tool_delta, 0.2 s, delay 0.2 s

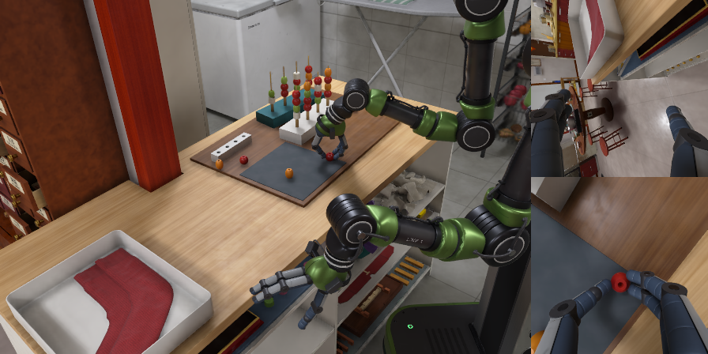R 154 821 1332, 1 98 21, 100 -2 3, 20, tips 0 -19 146, 12 18 147, -12 18 147. L -13 759 658, -78 60 -20, 58 80 15, 126, tips 0 75 145, 12 -74 147, -12 -74 147. Base. Camera 861, -3 56 83, 100 6 0

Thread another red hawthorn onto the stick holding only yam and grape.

R501499494500500500483t500509496i500493497m500492497 L500500500 B500500500
